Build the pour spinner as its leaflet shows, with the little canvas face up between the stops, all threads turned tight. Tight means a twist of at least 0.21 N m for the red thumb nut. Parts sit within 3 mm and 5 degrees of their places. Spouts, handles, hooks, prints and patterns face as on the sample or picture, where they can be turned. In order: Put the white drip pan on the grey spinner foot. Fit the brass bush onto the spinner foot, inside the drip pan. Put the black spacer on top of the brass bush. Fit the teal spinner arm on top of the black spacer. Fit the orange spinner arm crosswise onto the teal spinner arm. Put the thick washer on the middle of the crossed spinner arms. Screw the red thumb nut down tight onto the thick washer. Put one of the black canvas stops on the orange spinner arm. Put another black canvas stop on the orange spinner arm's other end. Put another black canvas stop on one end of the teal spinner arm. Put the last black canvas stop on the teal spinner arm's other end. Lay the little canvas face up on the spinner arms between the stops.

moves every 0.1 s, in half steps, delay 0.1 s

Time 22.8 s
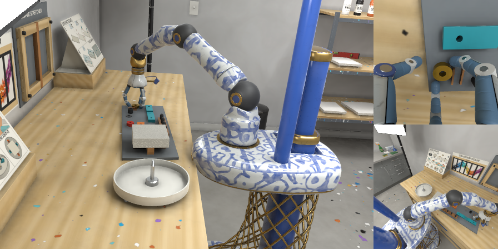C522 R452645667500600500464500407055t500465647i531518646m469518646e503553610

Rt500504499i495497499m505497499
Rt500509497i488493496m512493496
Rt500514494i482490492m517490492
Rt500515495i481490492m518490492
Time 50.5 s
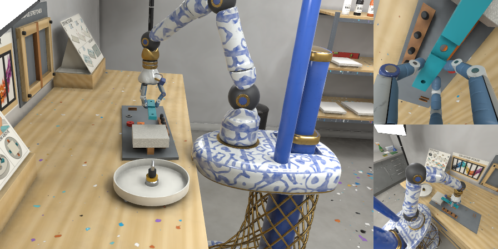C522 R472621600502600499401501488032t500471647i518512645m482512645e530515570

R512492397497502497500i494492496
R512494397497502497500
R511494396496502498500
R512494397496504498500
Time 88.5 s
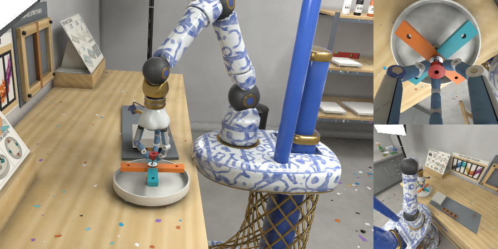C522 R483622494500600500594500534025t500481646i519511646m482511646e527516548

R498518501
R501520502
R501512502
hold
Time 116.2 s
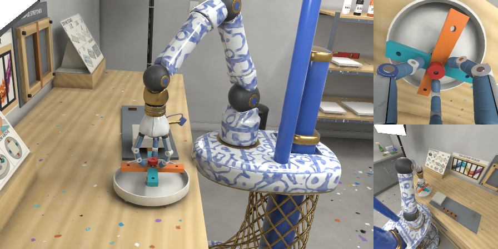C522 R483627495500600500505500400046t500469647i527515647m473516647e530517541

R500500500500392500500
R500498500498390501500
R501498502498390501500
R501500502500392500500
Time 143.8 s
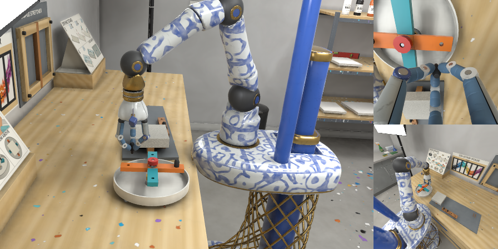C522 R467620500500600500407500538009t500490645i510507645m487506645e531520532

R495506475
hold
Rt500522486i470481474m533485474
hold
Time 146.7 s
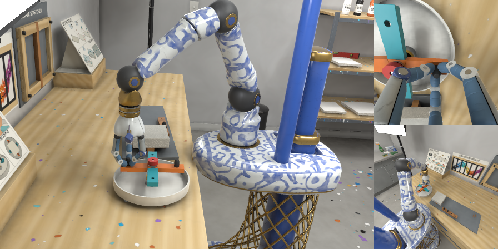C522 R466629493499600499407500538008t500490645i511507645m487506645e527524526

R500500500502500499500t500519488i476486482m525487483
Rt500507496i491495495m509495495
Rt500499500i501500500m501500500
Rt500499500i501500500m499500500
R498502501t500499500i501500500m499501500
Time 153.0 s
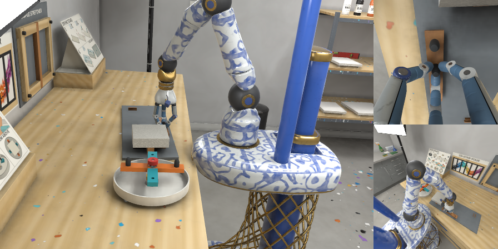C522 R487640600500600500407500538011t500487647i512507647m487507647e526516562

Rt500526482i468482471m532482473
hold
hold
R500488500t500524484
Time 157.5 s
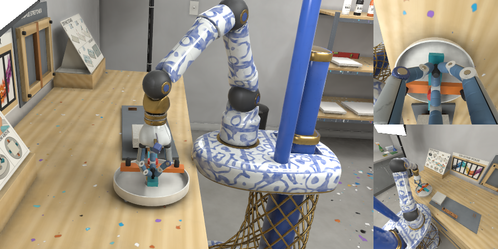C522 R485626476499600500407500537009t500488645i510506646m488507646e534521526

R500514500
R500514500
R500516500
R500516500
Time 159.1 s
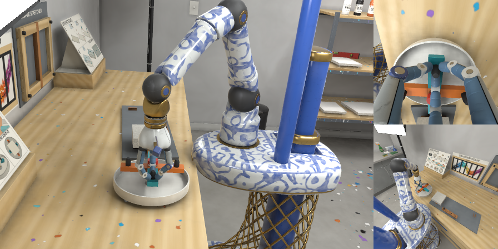C522 R485629476500600500407500537014t500485645i513508646m486508646e534522525

Rt500495501i505503501
Rt500497501m496502501
R500496500t500498501i503501501m496502501
R500476500m496502501
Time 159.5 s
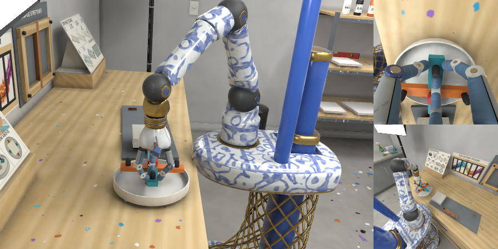C522 R485629476500600500407500537026t500479646i518511646m482511646e534522525

R500452503m498501500
R502436524m500500499
R501434548m501499500
R502448576
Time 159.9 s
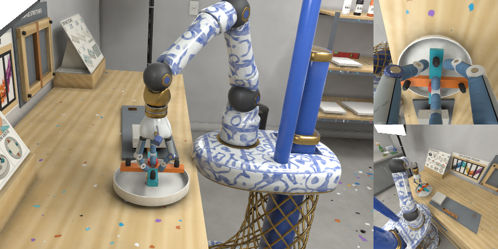C522 R485619478499600500407499537030t500478647i520512647m479512647e537519530

R503466596
R503478606
R503486606
R503494606
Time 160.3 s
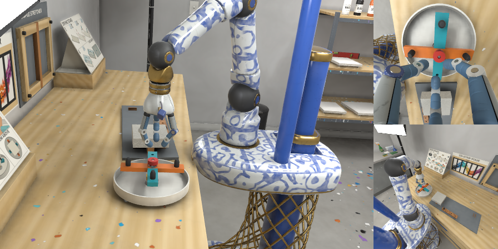C522 R486611498499600499407500537030t500478647i520512647m480511647e543513544

R503500608
R501506610
R503508608
R503512608
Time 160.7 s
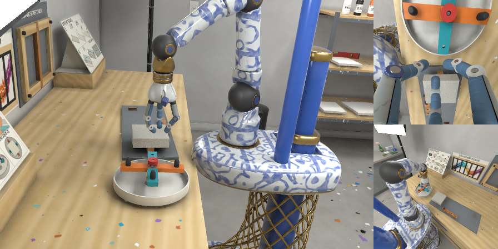C522 R487610521500600499407500537030t500478647i520512647m480511647e550510557

R503514608
R503518608
R503520606
R502524604
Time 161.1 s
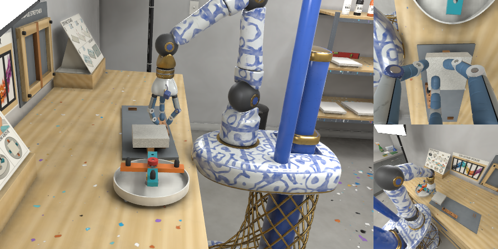C522 R488613545500600499407500537030t500478647i520512647m480511647e556509564

R502526604
R502530604
R503536603
R502546598
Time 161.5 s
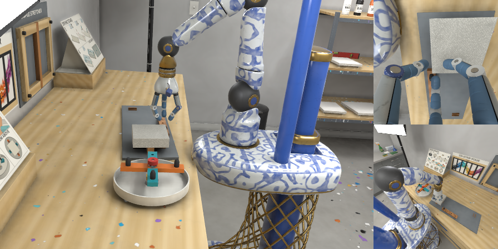C522 R489619568500600499407500537030t500478647i520512647m480511647e555509566

R500552590
R500552564
R500546538e438512478
R499528518
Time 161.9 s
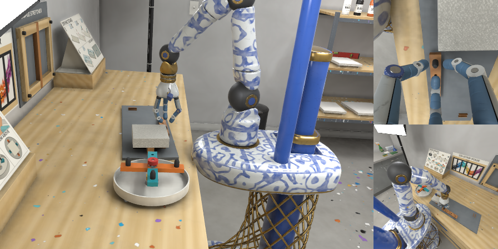C522 R489630586500600499407501537030t500478647i520512647m480511647e543511562

hold
hold
hold
R499506498
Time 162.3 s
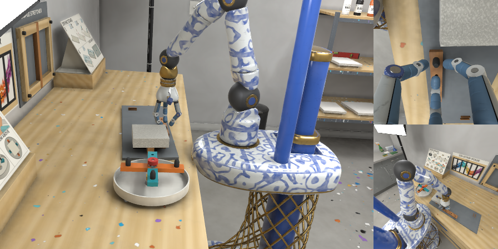C522 R490633589500600500407500537030t500478647i520512647m480511647e538512560

R500512500
R500518500
R500520500
R500522500
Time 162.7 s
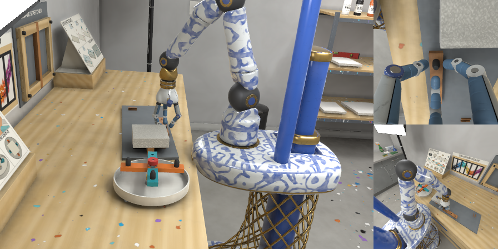C522 R489636589500600500407500537030t500478647i520512647m480511647e535513559

R498522501498502501500
R500512500
R500504500500500500500
hold
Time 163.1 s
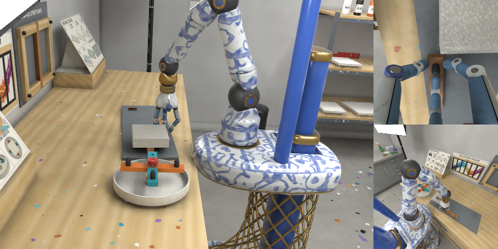C522 R489640589500600500407500538030t500478647i520512647m480511647e531514559

Rt500503500i497498500m503498500
Rt500506500i495497500m505497500
Ri495497500m505497500
Rt500506500i494497500m505497500
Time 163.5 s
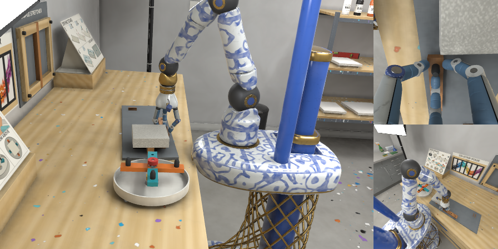C522 R489640589500600500407500537025t500480647i518510647m482510647e531514559

Rt500505500i495497500m505497500
Rt500505500i494497500m505497500
Rt500506499i494497499m506497499
Rt500506497i491495495m509495495
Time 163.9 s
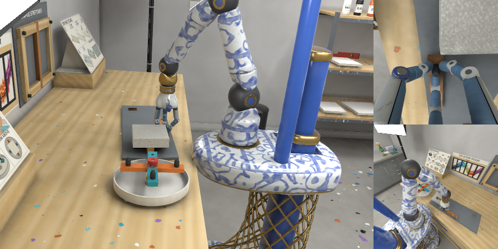C522 R489640589500600500407500537013t500486647i513507648m487507648e531514559

Rt500516490i479488485m521488485
Rt500525483i468482473m532482473
Rt500527482i467481471m533481471
hold
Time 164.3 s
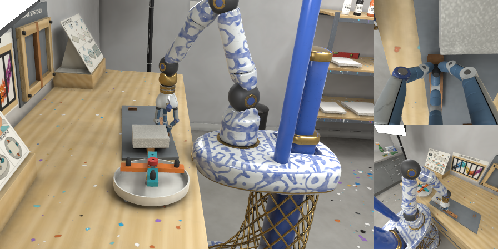C522 R489640589500600500407500537009t500488646i511507647m489506646e531514559

Rt500525483m532482472
hold
hold
R500488500
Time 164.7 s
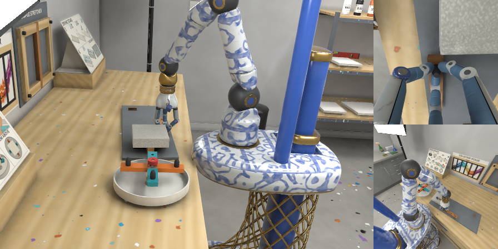C522 R489640589500600500407500537009t500489646i511507646m489506646e531514559

R500474500
R500458497
R499442486
R497434458
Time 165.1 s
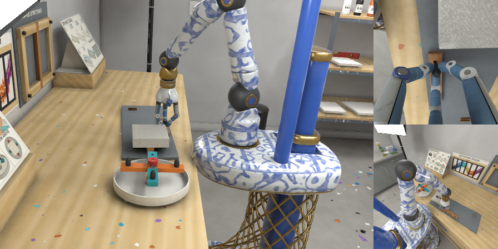C522 R489633588500600500407500537009t500489645i511507646m489506646e537512560

R495436430
R491448409
R491462399
R491476394
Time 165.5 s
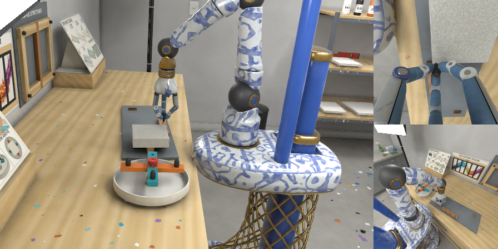C522 R487620571499600500407499538009t500489645i511507646m489506646e552510565

R490486392
R489494388
R490498389
R490502389
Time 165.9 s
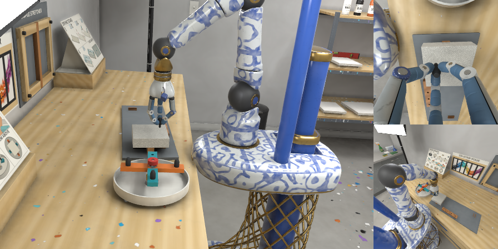C522 R485617548500600501407499538009t500489645i511507646m489506646e552510562

R492508391
R490514389
R490516395
R493520415
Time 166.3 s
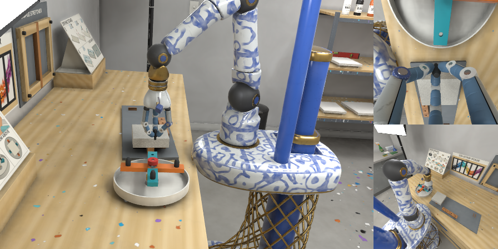C522 R483619524500600501407500538009t500489645i511507646m489506646e546511553

R496520441
R498514468
hold
hold
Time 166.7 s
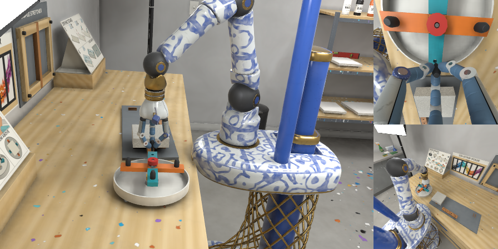C522 R482622513500600500407500538009t500489645i511507646m489506646e541513545

hold
R501504502
R503508503
R503510503
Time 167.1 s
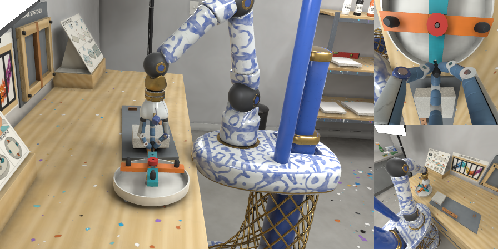C522 R482623513500600500407500537009t500489645i511507646m489506646e541513545

R501510502
R500514500t500524484i467480470m533483472
R500518500e496506483
Re499504486
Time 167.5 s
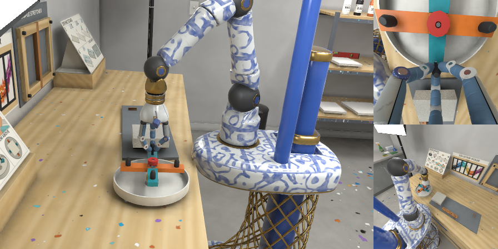C522 R482626513500600499407500538009t500489645i511507646m489506646e540513544

hold
hold
hold
R500506500
R500512500
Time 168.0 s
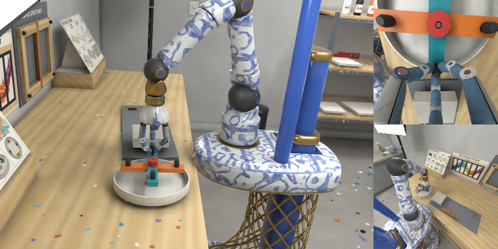C522 R482626513500600499407500537009t500489645i511507646m489506646e540514542

R500514500
R500516500
R501518502
R500516500
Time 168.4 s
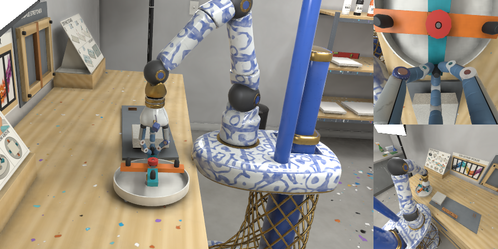C522 R482628513500600499407500538009t500489645i511506646m489506646e539514541

R500514500
Rt500525484i468482473m532482473
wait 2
R502506499
R502500499t500520488i474485481m525486481
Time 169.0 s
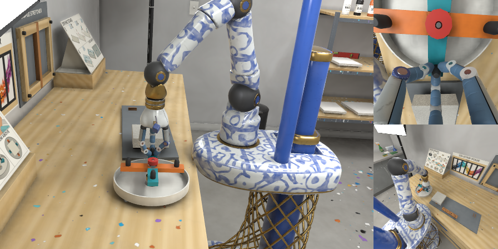C522 R482629513499600499407500538008t500488645i511506646m489506646e538514541

R500500500502500499500t500507497i490494495m510495495
Rt500499500i500499500m500500501
Rt500499500i501500500m499500500
Rt500498499i501500499m499501499
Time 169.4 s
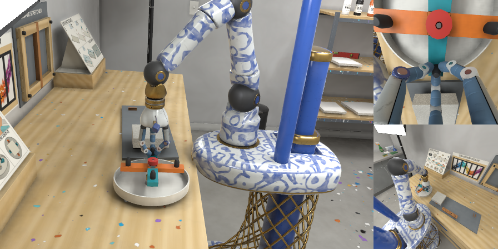C522 R482628513500600500407500538012t500487646i513507647m488507647e539514541

Rt500498499i501501499m499501499
R500502500t500494500i504503500m495503500
Rt500493501i506504500m493504500
Ri507504501m493504501
Ri506504501m493504501
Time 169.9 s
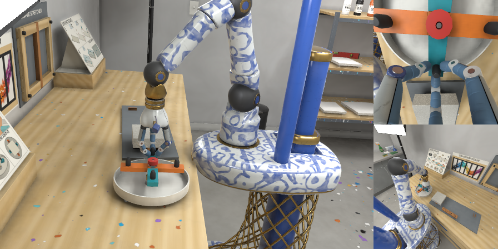C522 R482629513500600500407500538021t500481646i516509646m484509646e539514541

R500498500i505503501
R500492500
R500482500t500496500i504502500m496503500
R500470500t500490500i506503500m494504500
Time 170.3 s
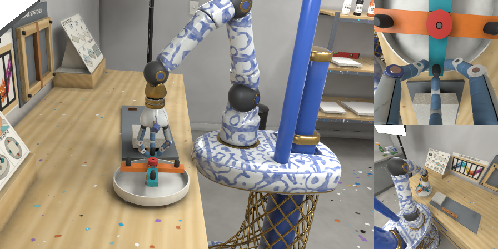C522 R482628513500600500407500538032t500478646i522513647m478512647e539514541

R500462503499498498500t500485500i510506500m490506500
R500464510499494498500t500483500i513508500m487507500
R498472520500492497500t500482500i515509500m485508500
R497482531500490497500t500482500i516509500m484509500
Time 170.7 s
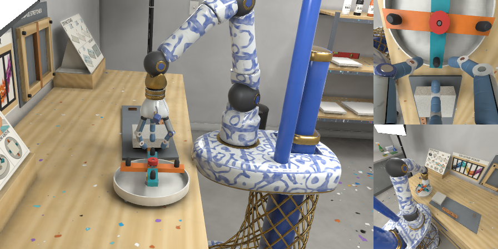C522 R482621514500600499407501536055t500464646i531518647m469518647e542512546

R496490539499488496500t500482500i517509500m484510500
R498498545499486496500t500482500i517509500m483510500
R497504544499486496500t500482500i517510500m483510500
R496506542499486496500t500484500i516510499m483509499
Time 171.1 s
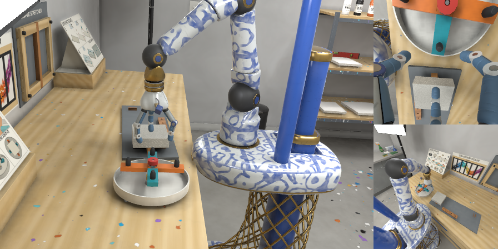C522 R482618522503600499404503527099t500442647i550528647m450529647e543512549

R497508541501486494500t500483500i516510499m484509499
R497508538501484494500t500482497i516509496m484509496
R496508537499484496500t500482493i516509493m485509493
R497510538499486496500t500488494
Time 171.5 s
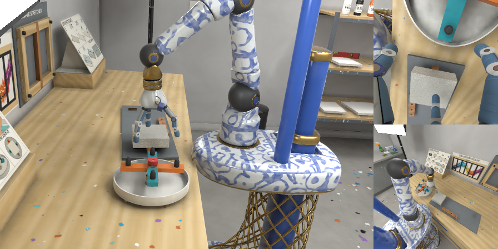C522 R481620531507600499401507516142t500419646i570541646m430540646e542512551

R497510538501486494500t500493496
R496510537501486494500t500497498
R496510537501486494500
R499510540501484494500
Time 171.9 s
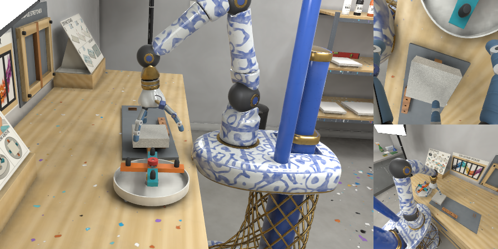C522 R481622540511599499401511504142t500407640i580546640m420546640e539512551

R497510541501484494500
R497510544502486496500
R497508547502486496500
R497506544500488497500
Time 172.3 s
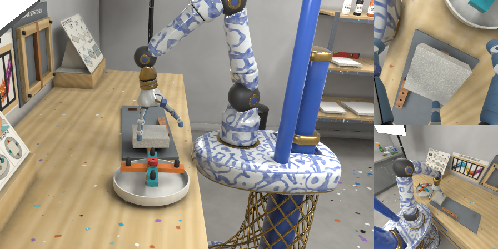C522 R480624549515599501401515493142t500407640i581546640m420546640e536513551

R497506541500490497500
R498504532500492497500
R498502523502496499500
R499500511502498499500
